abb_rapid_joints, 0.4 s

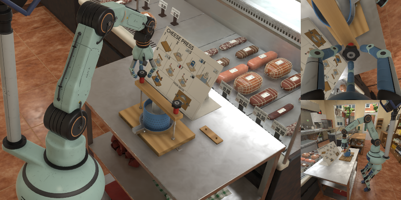R joints 3 18 99 0 55 -99, 480 -26 234, 0 -1 -100, -10 99 -1, 53, tips 0 -35 147, 30 18 147, -30 17 146. Torso joints 283. Base. Camera -874 -773 1388, 68 35 -65, 49 -87 4
MoveAbsJ [2.9,18.3,98.8,0.1,55.3,-99.0], vmax, fine, tool0;
g_MoveTo 53.1;
Set_thumb [0.0,-34.5,146.9];
Set_index [29.8,17.8,146.7];
Set_middle [-29.7,17.3,146.3];
Set_torso [282.5];
Set_base [0.0,0.0,0.0];

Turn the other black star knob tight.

MoveAbsJ [3.1,18.2,98.9,0.5,55.1,-150.9], vmax, fine, tool0;
g_MoveTo 36.1;
Set_thumb [0.0,-23.5,146.9];
Set_index [21.3,11.8,146.7];
Set_middle [-21.2,12.3,146.3];
